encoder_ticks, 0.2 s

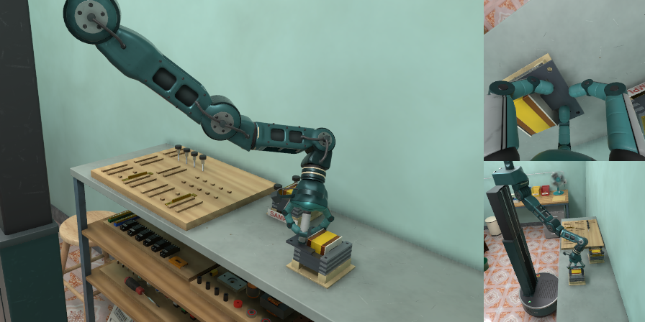R joints 27 44 38 -34 -101 -68, 484 -267 66, -2 6 -100, 78 63 3, 34, tips 0 -28 137, 14 8 137, -27 16 137. Torso joints 803. Base. Camera -315 -943 665, 61 71 -36, 77 -64 5
2356,2554,2480,1661,901,1270,34,0,-28,137,14,8,137,-27,16,137,803,0,0,2048

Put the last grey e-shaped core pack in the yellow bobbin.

2357,2550,2491,1660,896,1269,34,0,-29,138,15,8,137,-28,16,137,803,0,0,2048
